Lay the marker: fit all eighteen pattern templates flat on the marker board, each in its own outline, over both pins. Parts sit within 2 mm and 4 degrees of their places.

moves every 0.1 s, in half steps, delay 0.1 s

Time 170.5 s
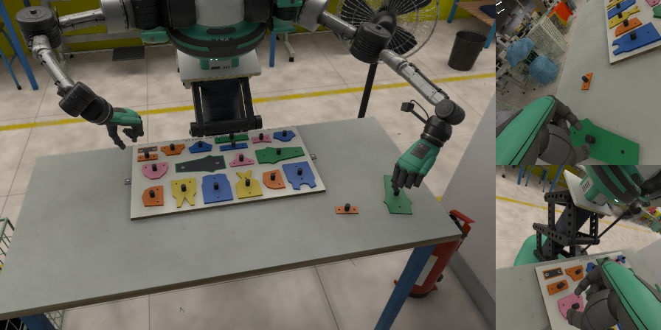C543 R414668457500600500572500569012t515527624i515566626m506543574r490540566l479539559e357609507 L604687436501600500575500566013t515473625i515434626m507457574r490460566l479461559e590627524

R471480474500566500500
R471482474498566500500
R469482474498566500500
R469482474500566500500
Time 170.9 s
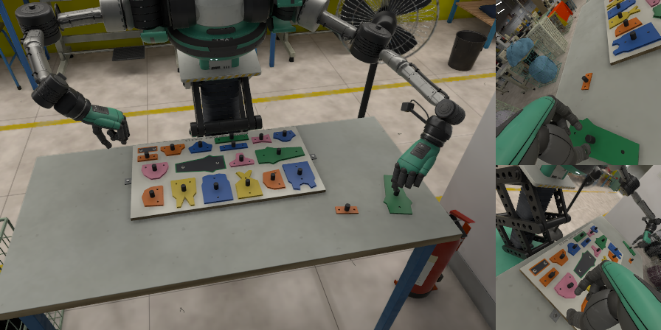C543 R408664452500600500595500530012t515527624i515566626m506543574r490540566l479539559e353609517 L604687436501600500575500566013t515473625i515434626m507457574r490460566l479461559e590627524

R469480472500566500500
R471482472500566502500
R471482474498566502500e491508543
R469482474498566500500e493510541
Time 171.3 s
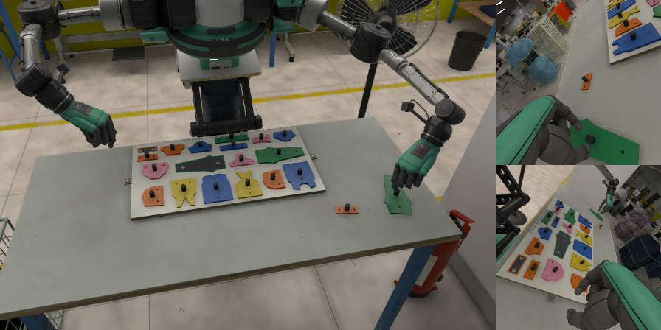C543 R401660446500600500597501477012t515527624i515566626m506543574r490540566l479539559e350610525 L604687436501600500575500566013t515473625i515434626m507457574r490460566l479461559e590627524

R469482474498566500500e494510538
R471480472500566500500e492506531
R471482472500566500500e495504526
R471484472498566500500e495502522
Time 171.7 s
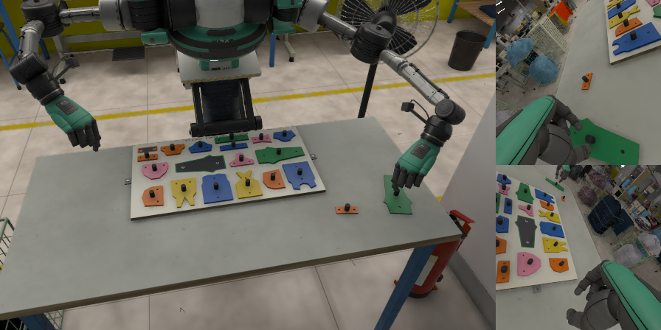C543 R395657440500600501577500436012t515527624i515566626m506543574r490540566l479539559e349612532 L605687436501600500575500566013t515473625i515434626m507457574r490460566l479461559e591628524

R469484474498568500500e496500518
R471486474500566500500e499498510
R471486474500566500500e498498502
R473488473500566500500e501498494
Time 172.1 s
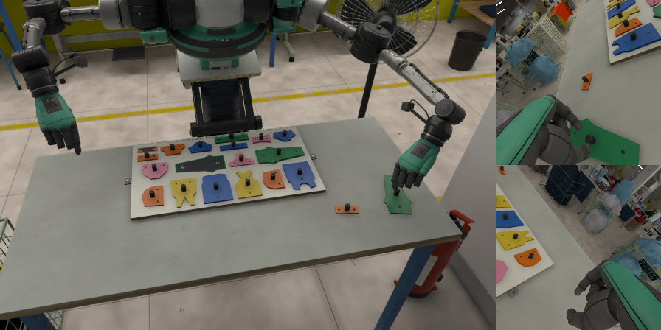C543 R388654435500600500539500408012t515527624i515566626m506543574r490540566l479539559e349612534 L604687436501600500576500566013t515473625i515434626m507457574r490460566l479461559e590627524

R476490477498556500500e501498492
R483494486500538500500
R491496493500520500500
hold
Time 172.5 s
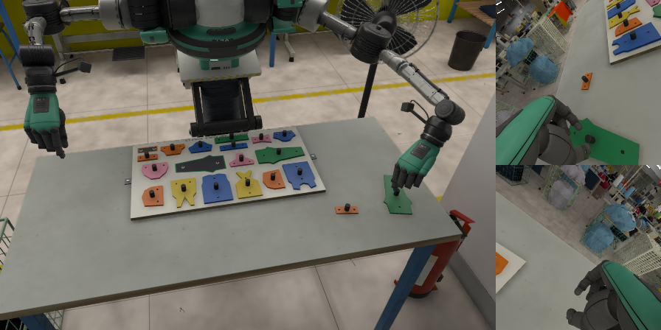C543 R385652431501600500512500401012t515527624i515566626m506543574r490540566l479539559e349611533 L604687436501600500575500566013t515473625i515434626m507457574r490460566l479461559e591627524

hold
L498520500t500498500i500502500
L498538500t500494500i500506500
L498538500
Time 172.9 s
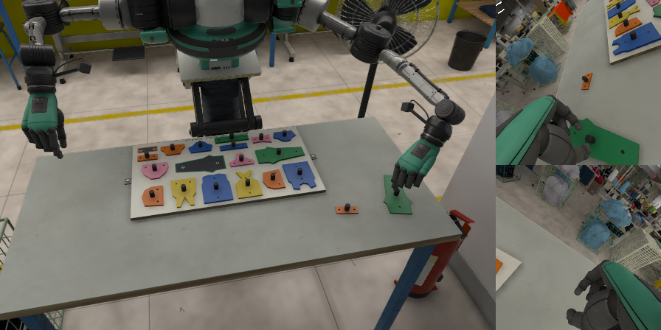C543 R385652431501600500510500401012t515527624i515566626m506543574r490540566l479539559e349611533 L604689436501600500575500566011t515472625i515435626m507457574r490460566l479461559e590629523

L500520500t500494500i501507500
L500506500t500495500i501507500
Lt500495500i501505500
Lt500496498i501505498
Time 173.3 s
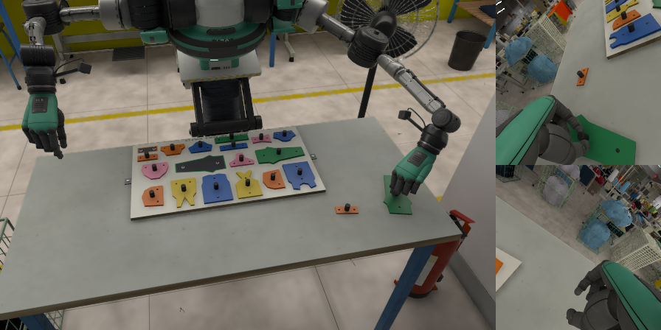C543 R385652431500600500510500401012t515527624i515566626m506543574r490540566l479539559e349611533 L604693436501600500575500566003t515467625i516441627m507457574r490460566l479461559e589630522

Lt501491496i502509496m500500497r500499498l500499498
Lt501489496i502511496r500500497l501500497
Lm500500497r500500497l501500497
Lm500500497r500500497l501499497
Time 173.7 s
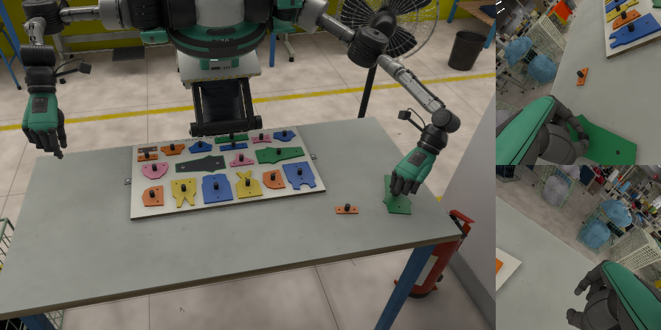C543 R385652431500600500510500401012t515527624i515566626m506543574r490540566l479539559e349611533 L604693436501600500575500566002t515466624i517442626m507456571r490460563l479461557e589630522

Lm500500497r500500497l501500497
L500486500m500500497r500500497l500500498
L500462500m500500497r500500497l500500498
L492442501500496502500
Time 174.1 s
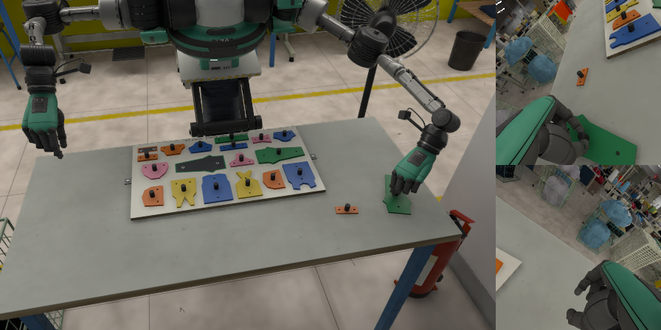C543 R385652431500600500510500401012t515527624i515566626m506543574r490540566l479539559e349611533 L604690436501600500575500566002t515466624i517442626m507456568r491460560l479461554e590629523

L475436505500490502500m500500497r500499498l500499498
L450452510500480500500
L422474517500470500500t502489497m500500497r499499498e539482577
L399492523502462500500e533482576
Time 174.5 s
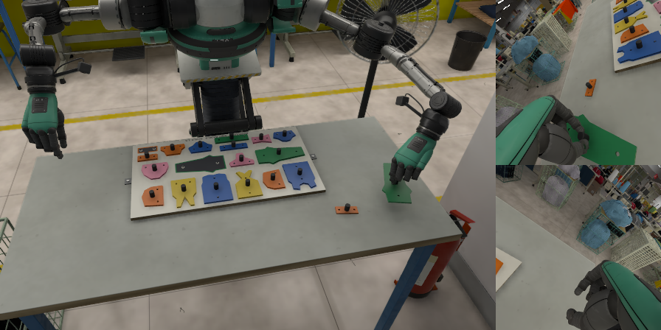C543 R385652431501600500510500401012t515527624i515566626m506543574r490540566l479539559e349611533 L597681437501600500569499573002t515466624i517442626m507456565r491459558l479460552e597625535

L382498527500456502500m500499498r499499499l500499499e527480565
L372500527500452502500
L368498527500450502500
L368496525500450502500t502490497r500498499l500499500
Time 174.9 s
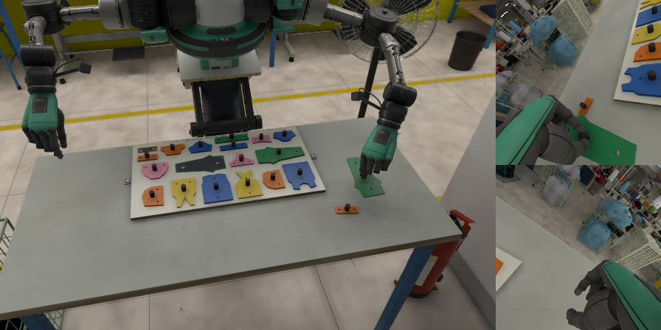C543 R385652431500600500510500401012t515527624i515566626m506543574r490540566l479539559e349611533 L571681443501600500539499592002t515466624i517442626m507455563r490458557l478459551e601622545

L368498525500452502500
L370498525500450502500
L370500525502450500500
L372498526500448500500e464536425
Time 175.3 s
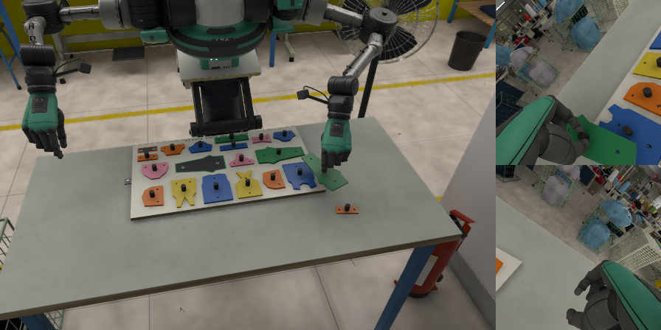C543 R385652431500600500510500401012t515527624i515566626m506543574r490540566l479539559e349611533 L544681448501600501505499600002t516466624i517442626m507455563r490457556l478458551e598626539

L372498525500450500500e448540409
L372498524500450500500e431546399
L372498524500450500500e409550395
L372498525500450500500e389548397
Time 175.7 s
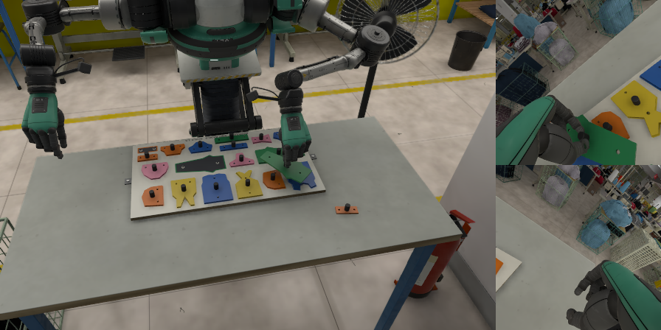C543 R385652431500600500510500401012t515527624i515566626m506543574r490540566l479539559e349611533 L521680453500600500475500597002t516466624i517442626m507455563r490457556l478458551e585635520

L372498527502450500500e372544405
L374500528502450500500e359540417
L374500528502450500500e359496417
L376500526500452500500e363430410
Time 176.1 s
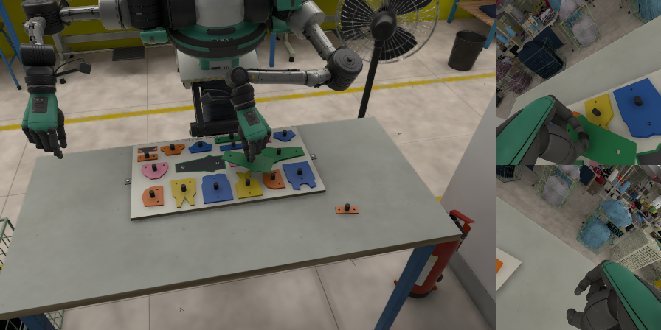C543 R385652431500600500510500401012t515527624i515566626m506543574r490540566l479539559e349611533 L492681459499600501439499579002t516466624i517442626m507455563r490457556l478458551e558641502

L378496524500452498500e359394417
L384500525500452498500e353408445
L407508519500462500500e382454478
L440522513500476502500e424494497
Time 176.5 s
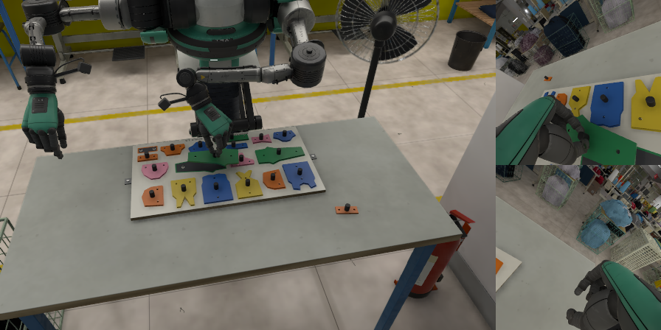C543 R385652431500600500510500401012t515527624i515566626m506543574r490540566l479539559e349611533 L471681463501600500419500559002t516466624i517442626m507455563r490457556l478458551e531625490

L473530507
L492532503
L500518500
hold
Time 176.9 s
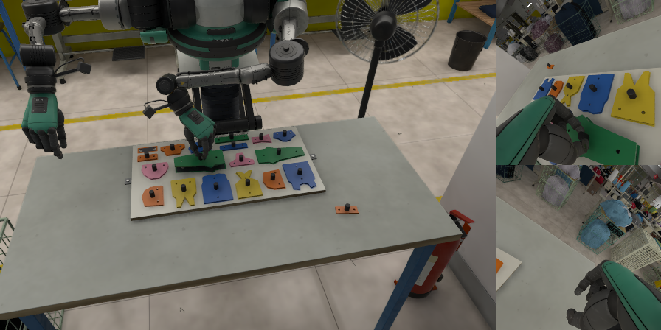C543 R385652431500600500510500401012t515527624i515566626m506543574r490540566l479539559e349611533 L466687464500600501415500553002t516466624i517442626m507455563r490457556l478458551e526627491

L500500500500500500500
L500500500
hold
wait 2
L502500500500502500500
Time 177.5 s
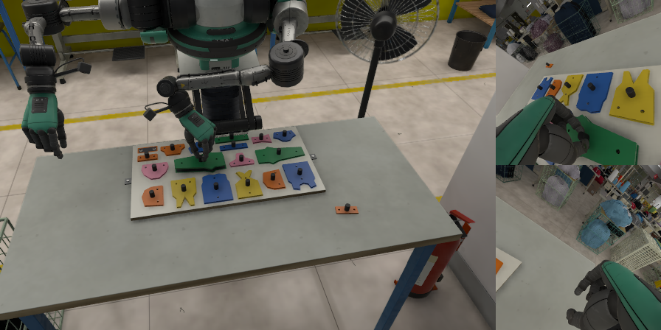C543 R385652431500600500510500401012t515527624i515566626m506543574r490540566l479539559e349611533 L466687464500600501415500553002t516466624i517442626m507455563r490457556l478458551e526627491

L502504500
L502508500
L500510502e500516504
L500510502e501520506
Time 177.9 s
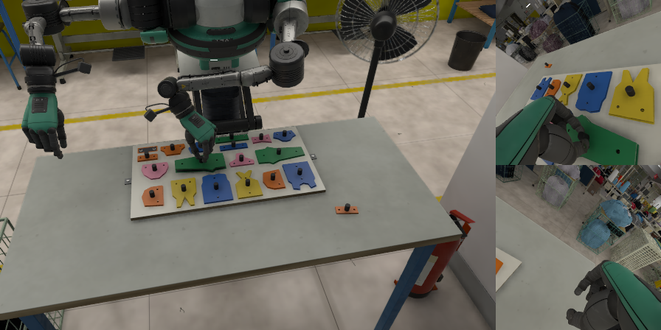C543 R385652431500600500510500401012t515527624i515566626m506543574r490540566l479539559e349611533 L466689464500600501415499553002t516466624i517442626m507455563r490457556l478458551e526629491

L500512500e501520506
Le500512504
L500504500
hold
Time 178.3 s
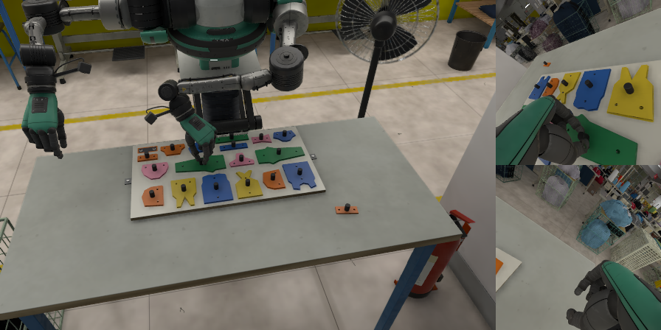C543 R385652431500600500510500401012t515527624i515566626m506543574r490540566l479539559e349611533 L466690464500600501415500553002t516466624i517442626m507455563r490457556l478458551e526632492

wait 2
Lt501495499i500505498
L500502500t500501500i500499500
hold
Lt500502500i500498500
Lt500502500i500498500
L502496500t500503500i499497500
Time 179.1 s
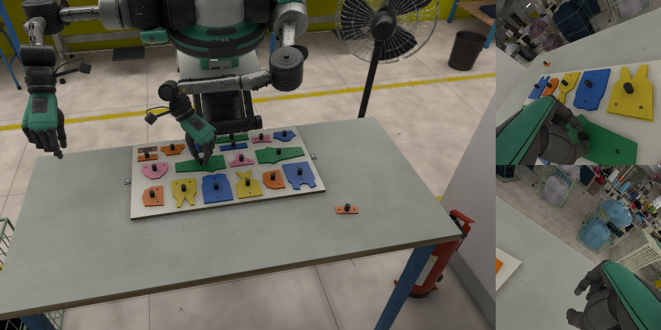C543 R385652431500600500510500401012t515527624i515566626m506543574r490540566l479539559e349611533 L466691464500600501415500553006t516469625i516439626m507455563r490457556l478458551e526632492

L502478500t500505500i499493500m500500502r500500503l500500502
L504460500500502500500t500503500i499495500m500501507r500502506l501502505e507470491
L517454494500510500500m500501505r500501504l501503505e523460489
L538460484500520500500m500502505r500502505l501502505e550456490
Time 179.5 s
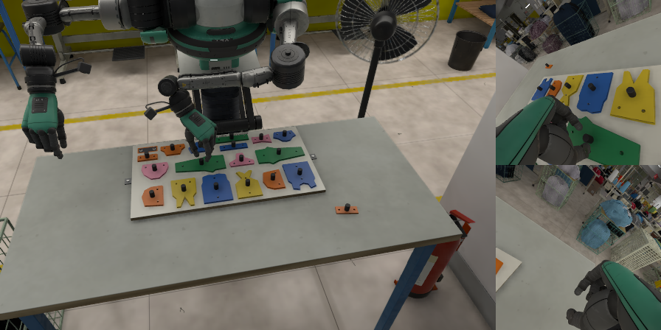C543 R384652431501600500510500401012t515527624i515566626m506543574r490540566l479539559e349611533 L468684463500600500418500557012t515472625i515434626m507456568r490458561l479460556e528627491

L576476467500540500500m500502504r500501504l500500503e595440495
L610492452500558500500r500502503l500500502e636432508
L631498447502566500500m499500502r500500502l500500502
L633500447502568500500m499499502r500500502
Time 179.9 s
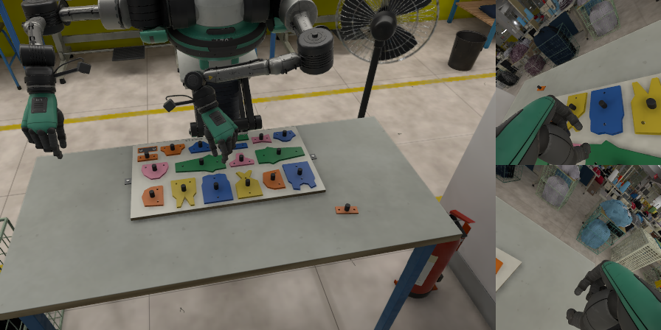C543 R385653431501600500510500401012t515527624i515566626m506543574r490540566l479539559e349611533 L487682455500600501442499581011t515472625i515434626m507458572r490460565l478461559e553615493

L631498447500568500500
L629498446500568500500
L629500446500568500500m500499501
L629500446500568500500m500499501
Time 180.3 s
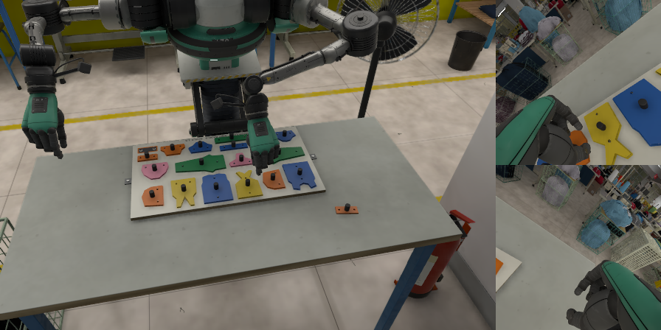C543 R385652431501600500510500401012t515527624i515566626m506543574r490540566l479539559e349611533 L513682444501600501486499599012t515472625i515434626m506457573r490460566l478461560e581611509

L627500448500566500500m500499501e571484581
L618498451500562502500e547484562
L608498454498556502500e529488544
L598498457498550502500
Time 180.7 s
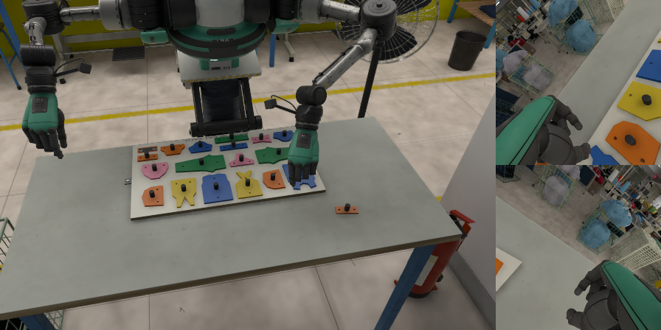C543 R385652431501600500510500401012t515527624i515566626m506543574r490540566l479539559e349611533 L539682434500600501534499594012t515472625i515434626m506457574r490460566l478461560e592608522

L593500460498548500500
L591500460498548500500
L589498460498550500500e491548487
L585502463500550500500e479554471
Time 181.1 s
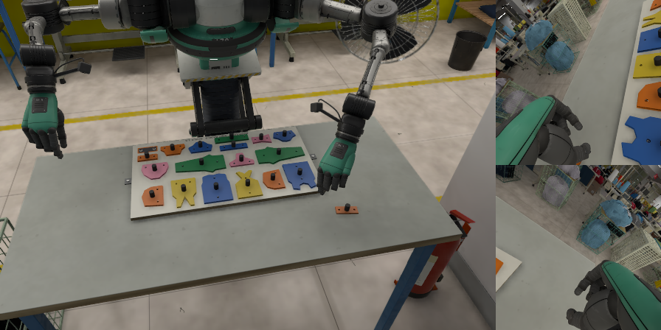C543 R385652431500600500510500401012t515527624i515566626m506543574r490540566l479539559e349611533 L556681426501600500559500581012t515472625i515434626m506457574r490460566l478461560e592613523

L570520472500542500500
L551532480498530500500
L527528491
hold
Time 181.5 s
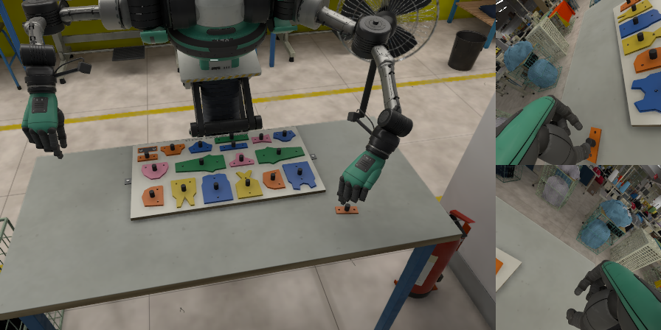C543 R385652431500600500510500401012t515527624i515566626m506543574r490540566l479539559e349611533 L567687422500600500575500566012t515472625i515434626m506457574r490460566l478461560e587621517

hold
L498500500500500500500
hold
L500500500
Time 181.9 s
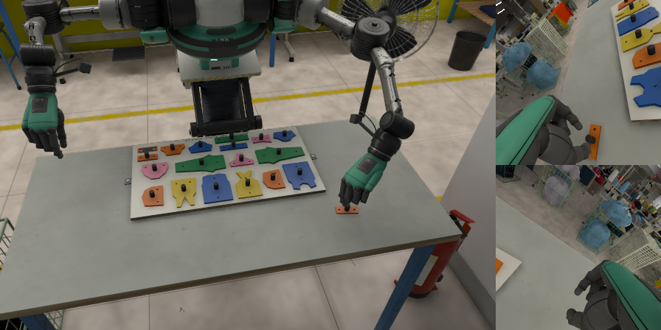C543 R385652431500600500510500401012t515527624i515566626m506543574r490540566l479539559e349611533 L567687422500600500575500566012t515472625i515434626m506457574r490460566l478461560e587621517

L500502500t500497500i500505500
L500520500t499495500i500507500
L498538500t499495500i500508500
L498536500t500495500i501508500
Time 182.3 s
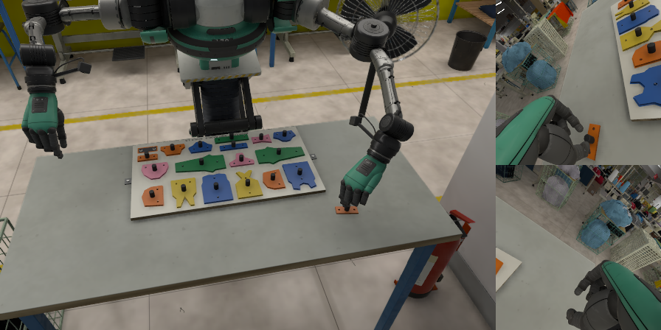C543 R385652431500600500510500401012t515527624i515566626m506543574r490540566l479539559e349611533 L567691422500600500575500566005t515468625i515440626m506456574r490460566l478461560e586623516

L500520498t500495500i501508500
L500508500t501498499i501505498
Lt501493498i501508497m500500499r500500499l501500499
Lt502489496i502511495m500500497r500500497l501500497
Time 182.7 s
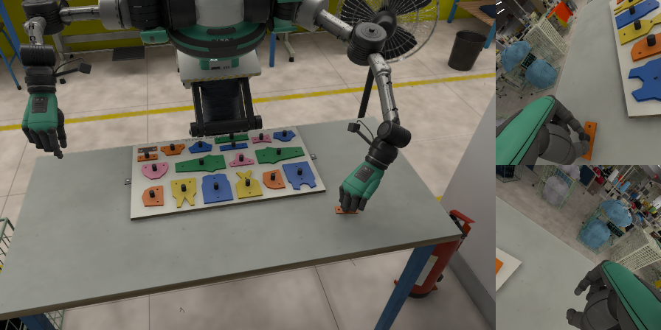C543 R385652431500600500510500401012t515527624i515566626m506543574r490540566l479539559e349611533 L567693422500600500575500566003t515468625i516443626m506456574r490460566l479461559e585624516

Lt501488496i502510496
Li502511496m500500497r500500497
Lt501489497m500500497r500500497l501500498
L500496500m500500497l501500498
L500474500m500500497r500500497l500500498
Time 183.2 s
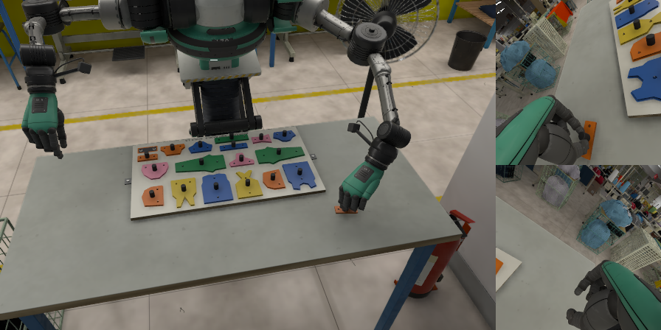C543 R385652431500600500510500401012t515527624i515566626m506543574r490540566l479539559e349611533 L567693422500600500575500566002t515466624i516443626m506456569r490460562l479461556e585624516

L498450500m500500497r500500497l500500498
L485436506
L464442516m500500497r500499497l500499498e520466518
L428462530500498500500e523468525
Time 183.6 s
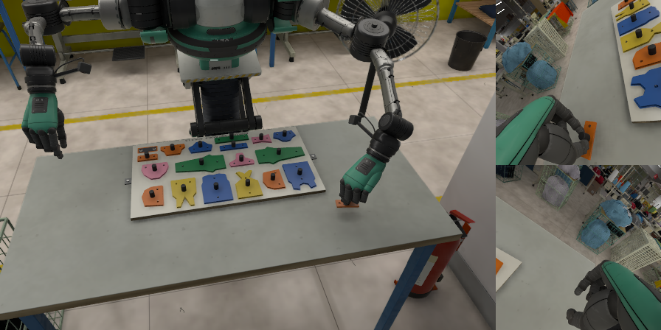C543 R385652431500600500510500401012t515527624i515566626m506543574r490540566l479539559e349611533 L565684422500600500575500566002t515466624i516443626m506456566r490460559l479460553e588619518

L397482540500496500500m500500497l500499498e521476525
L380498548502496502500e514484518
L377498550502496502500m500499498r500499499l500499499
L377498550500496500500
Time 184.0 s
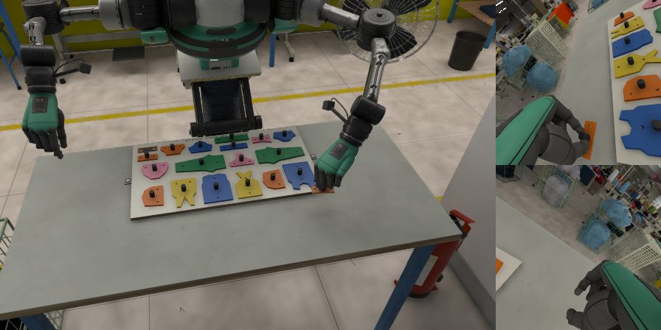C543 R385652431500600500510500401012t515527624i515566626m506543574r490540566l479539559e349611533 L544681431500600500574500568002t515466624i516443626m506456563r490459557l478459551e591615522

L377500550500496500500
L377500550500496502500r499498499
L377500550502496502500e479484469
L377500550502494500500
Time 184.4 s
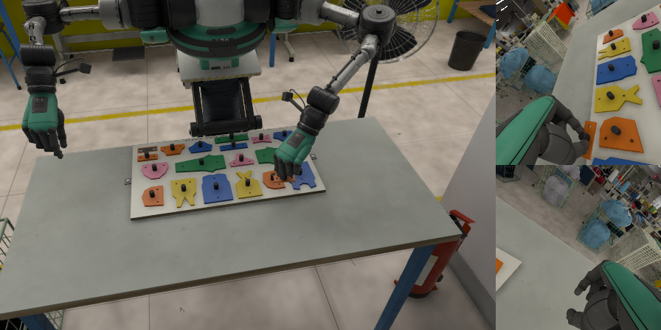C543 R385652431500600500510500401012t515527624i515566626m506543574r490540566l479539559e349611533 L516681442500600500571500570002t515466624i516443626m506455563r490457556l478458551e589612518

L377498550
L377498550500496502500
L379500550500494502500
L379500550
